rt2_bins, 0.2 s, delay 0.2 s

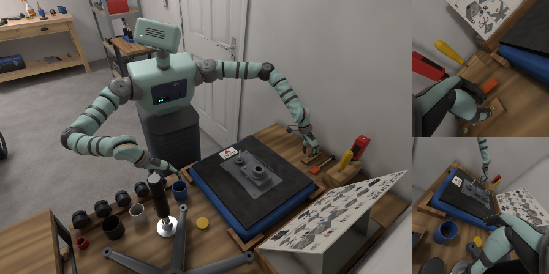R 574 -188 194, 0 0 -100, 38 93 0, 81, tips 8 -16 101, 20 101 99, 3 104 102. L 646 527 60, 0 0 -100, -98 -22 0, 18, tips 13 -24 105, 20 -54 106, 5 -54 105. Base. Camera 1144 -261 839, -70 32 -64, 44 90 -3

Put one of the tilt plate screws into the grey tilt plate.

0 128 128 128 128 128 128 0 128 128 128 128 128 128 128 128 128 128 128 128 128 128 128 199 128 128 128 128 128 128 128 128 128 128 128 128
